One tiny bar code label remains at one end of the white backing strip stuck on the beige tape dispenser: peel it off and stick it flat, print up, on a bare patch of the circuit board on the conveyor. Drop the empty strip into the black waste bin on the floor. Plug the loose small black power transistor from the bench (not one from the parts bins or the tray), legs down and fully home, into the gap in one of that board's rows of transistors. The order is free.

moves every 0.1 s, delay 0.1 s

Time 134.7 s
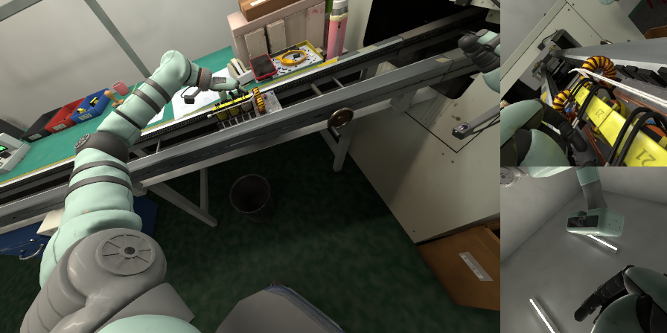C552 R562536306435453559466448422009t513524604i513555605m506536562e601571226 L475581372520598502402521493003t514473590i515448592m503469553e404549310

L500496501501492500500
L500494501501494500500
L502492500
L506494500
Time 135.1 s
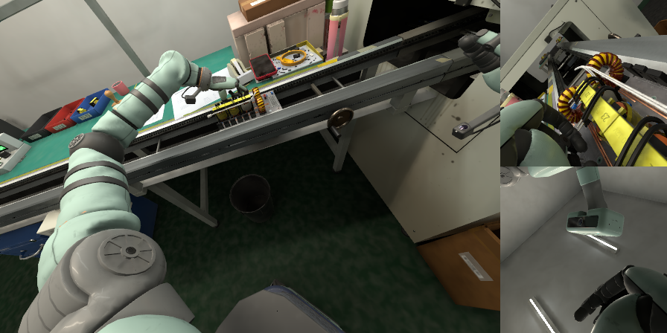C552 R562536306435453559466448422009t513524604i513555605m506536562e602571227 L475579373520598505403521486003t515474591i515448592m503469553e403547310

L508497500
L506498498
L503497495
L500498494
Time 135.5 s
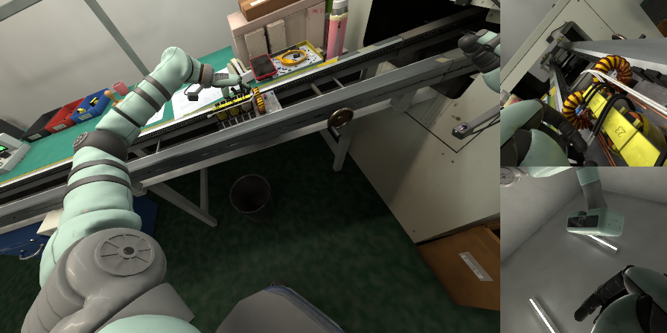C552 R562536306435453559466448422009t513524604i513555605m506536562e601571226 L477579373520598505403521486003t515474591i515448592m503469553e405548310

L498498494
L496498495
L495498496
L497498498
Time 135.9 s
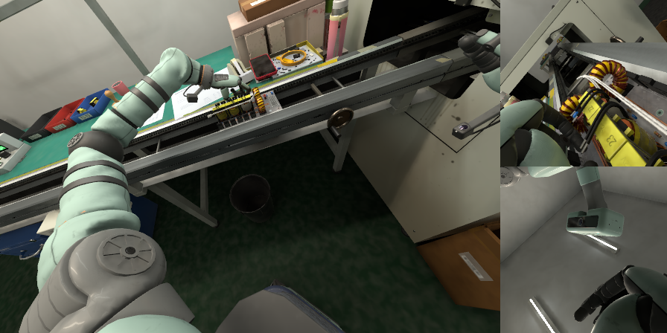C552 R562536306435453559466448422009t513524604i513555605m506536562e601571226 L477579372520598505403521486003t515474591i515448592m503469553e403546309

hold
hold
L499498498
hold
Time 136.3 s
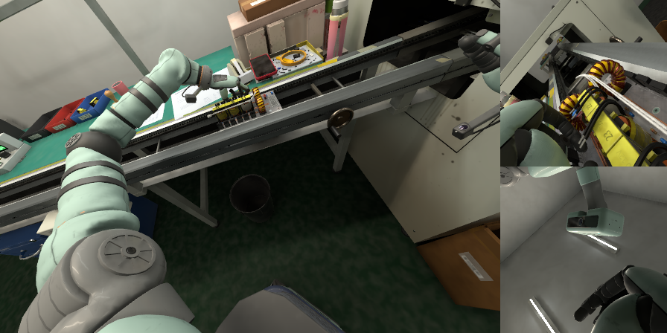C552 R562536306435453559466448422009t513524604i513555605m506536562e601571226 L476579372520598505403521486003t515474591i515448592m503469553e403546309

hold
hold
L501499498500500499500
L502500498501500498500
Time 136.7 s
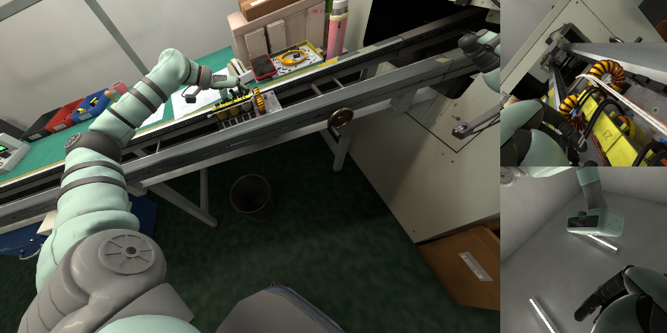C552 R562536306435453559466448422009t513524604i513555605m506536562e601571226 L476579372520598505403521486003t515474591i515448592m503469553e403546309

L503501500
L503501501
L502501502
L500500502
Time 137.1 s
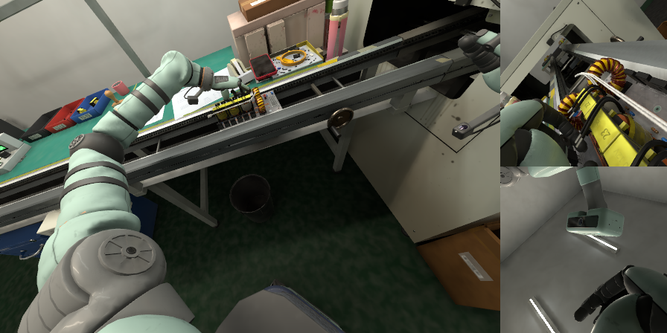C552 R562536306435453559466448422009t513524604i513555605m506536562e601571226 L477580372522597505404522486003t515474591i515448592m503469553e403548310

L500499502
hold
L499497499
L498496499
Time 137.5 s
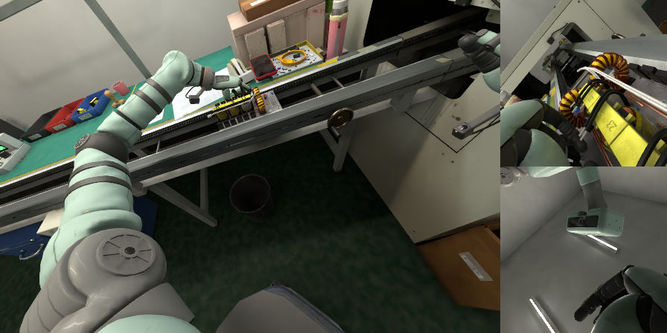C552 R562536306435453559466448422009t513524604i513555605m506536562e601571226 L478580374522597506404522486003t515474591i515448592m503469553e404549310

hold
L499496498
hold
hold
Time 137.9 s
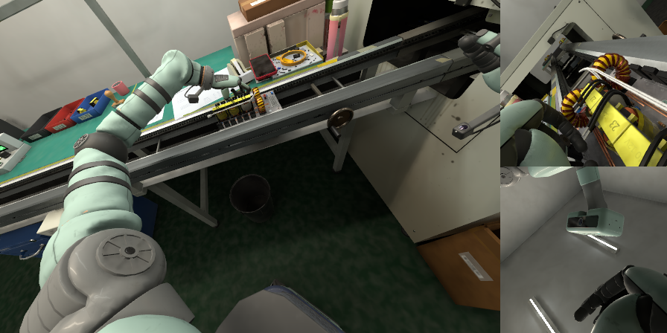C552 R562536306435453559466448422009t513524604i513555605m506536562e601571226 L477579374522597506404522486002t515473591i515448592m503469553e404548310

hold
L498497498
L497495498
L495494498
